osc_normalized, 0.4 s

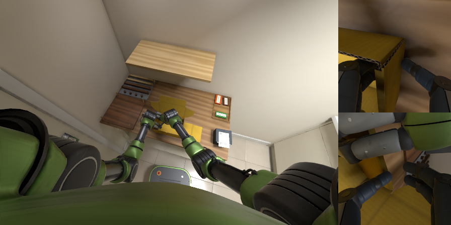R 523 166 100, 36 72 -60, 15 58 80, 17, tips 0 -13 142, 12 21 147, -12 22 147. L 461 174 31, 4 -33 -94, 15 93 -32, 15, tips 0 18 145, 12 -14 146, -12 -14 146. Base. Head 8 61. Camera 92 7 982, 48 7 -87, 14 -99 0

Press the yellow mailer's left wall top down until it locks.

[0.000, 0.000, 0.000, 0.000, 0.000, 0.000, 0.07, 0.000, 0.000, 0.000, 0.000, 0.000, 0.000, 0.000, 0.000, 0.000, 0.004, -0.003, 0.011, 0.000, 0.000, 0.000, 0.59, 0.000, 0.005, 0.008, 0.000, -0.013, 0.000, 0.000, -0.015, 0.003, 0.000, 0.000, 0.000, 0.000, 0.000]
